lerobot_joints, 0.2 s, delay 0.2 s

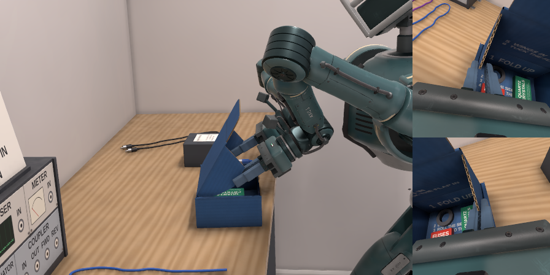R joints 90 39 -104 144 -158 101 109, 419 -122 113, 86 -3 -51, -5 -100 -4, 2. L joints 122 12 -128 139 -137 89 143, 417 85 113, 86 7 -51, 11 -99 4, 15. Torso joints 295. Base. Camera 419 1414 595, 5 -96 -28, -100 -4 -5
{"right_j1.pos": 89.9, "right_j2.pos": 38.5, "right_j3.pos": -103.8, "right_j4.pos": 144.0, "right_j5.pos": -157.8, "right_j6.pos": 101.0, "right_j7.pos": 108.8, "right_grip.pos": 2, "left_j1.pos": 121.8, "left_j2.pos": 12.1, "left_j3.pos": -127.9, "left_j4.pos": 138.8, "left_j5.pos": -136.8, "left_j6.pos": 88.6, "left_j7.pos": 143.2, "left_grip.pos": 13, "t1.pos": 295.3, "forward.pos": 0.0, "left.pos": 0.0, "turn_left.pos": 0.0}

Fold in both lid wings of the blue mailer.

{"right_j1.pos": 89.8, "right_j2.pos": 38.7, "right_j3.pos": -103.7, "right_j4.pos": 143.9, "right_j5.pos": -157.4, "right_j6.pos": 100.7, "right_j7.pos": 108.9, "right_grip.pos": 0, "left_j1.pos": 122.0, "left_j2.pos": 13.2, "left_j3.pos": -126.3, "left_j4.pos": 139.2, "left_j5.pos": -134.3, "left_j6.pos": 87.1, "left_j7.pos": 142.1, "left_grip.pos": 18, "t1.pos": 295.1, "forward.pos": 0.0, "left.pos": -0.1, "turn_left.pos": 0.0}
